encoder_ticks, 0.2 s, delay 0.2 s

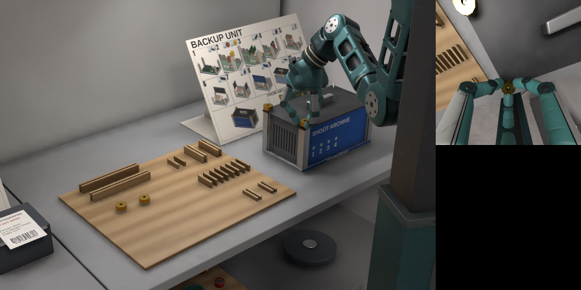R joints -3 4 108 34 -91 126, 424 81 144, 0 -1 -100, -42 -91 1, 20, tips 0 -18 150, 16 9 150, -16 9 150. Torso joints 812. Base. Camera -926 557 816, 87 -17 -46, -19 -98 -1
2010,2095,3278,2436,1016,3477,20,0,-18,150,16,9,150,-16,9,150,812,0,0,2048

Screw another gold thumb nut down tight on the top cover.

1922,2041,3343,2135,1204,3968,21,0,-19,150,17,9,151,-17,9,150,812,0,0,2048
